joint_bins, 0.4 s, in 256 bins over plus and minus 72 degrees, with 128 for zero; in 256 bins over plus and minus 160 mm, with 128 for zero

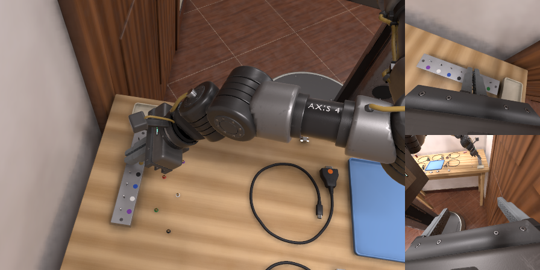R joints 88 40 -59 106 -64 36 -114, 479 -84 279, -18 83 -53, 95 28 12, 110. L joints 82 102 -96 112 -38 -21 110, 422 663 39, 61 22 -76, 34 -94 0, 4. Torso joints 628. Camera 230 943 688, 11 -50 -86, -94 -32 7

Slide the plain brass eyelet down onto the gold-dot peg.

128 128 128 128 128 128 128 255 127 128 126 128 131 128 127 12 128
